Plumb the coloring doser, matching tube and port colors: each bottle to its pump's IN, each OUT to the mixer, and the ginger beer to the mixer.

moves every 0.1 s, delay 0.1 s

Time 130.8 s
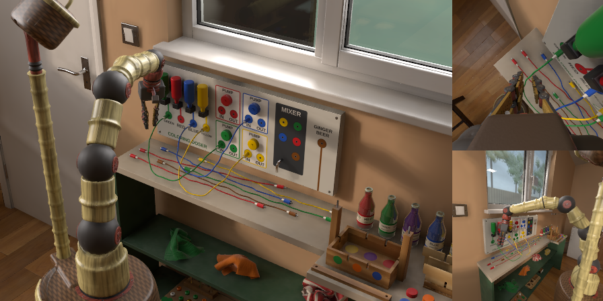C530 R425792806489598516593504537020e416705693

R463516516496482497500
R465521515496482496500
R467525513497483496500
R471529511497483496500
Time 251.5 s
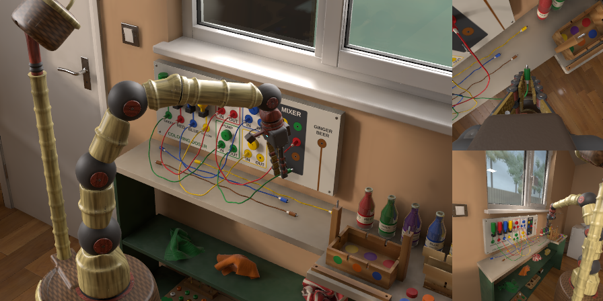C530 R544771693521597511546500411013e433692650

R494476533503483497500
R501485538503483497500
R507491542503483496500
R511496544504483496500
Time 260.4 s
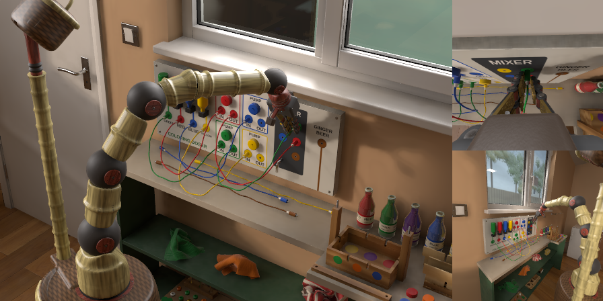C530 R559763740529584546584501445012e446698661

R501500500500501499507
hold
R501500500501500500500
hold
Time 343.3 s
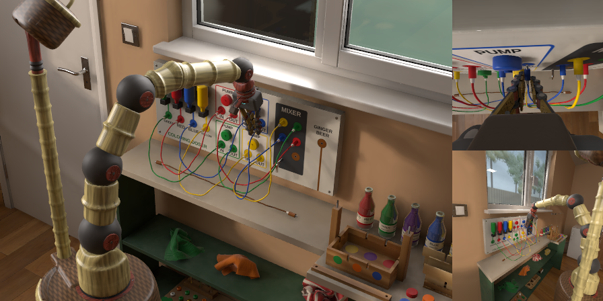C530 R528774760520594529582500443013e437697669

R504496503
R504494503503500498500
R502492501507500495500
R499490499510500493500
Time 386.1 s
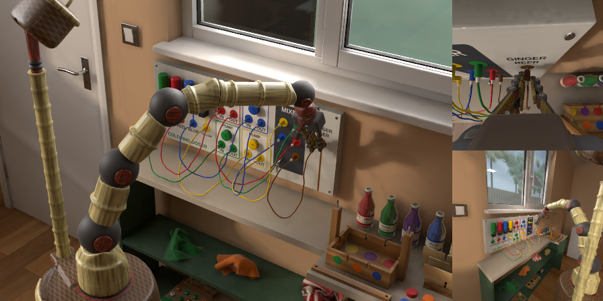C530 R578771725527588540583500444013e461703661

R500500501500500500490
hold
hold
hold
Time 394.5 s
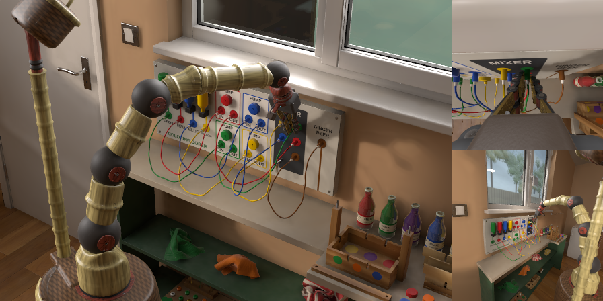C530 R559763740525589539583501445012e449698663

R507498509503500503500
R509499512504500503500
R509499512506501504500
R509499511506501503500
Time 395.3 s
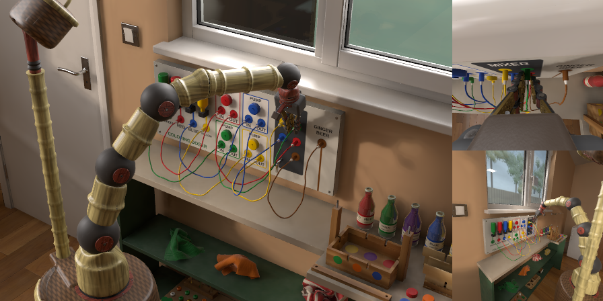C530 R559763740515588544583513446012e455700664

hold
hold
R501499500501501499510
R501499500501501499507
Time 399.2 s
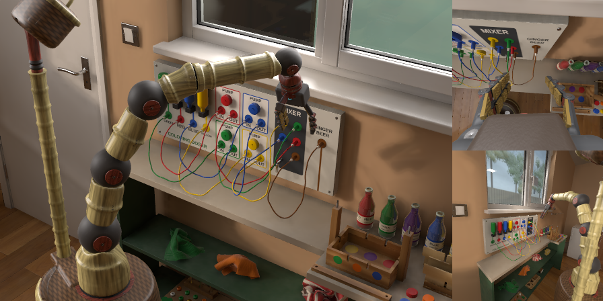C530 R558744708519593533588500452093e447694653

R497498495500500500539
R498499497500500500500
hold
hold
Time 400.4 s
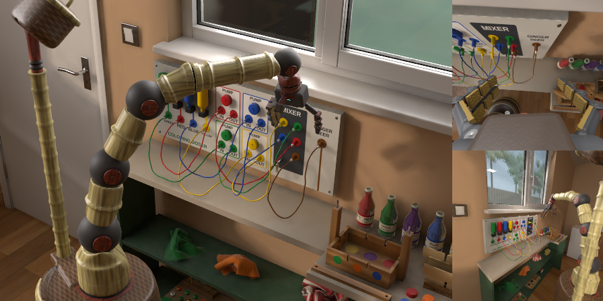C530 R558744707518593533588500452132e446694653

done
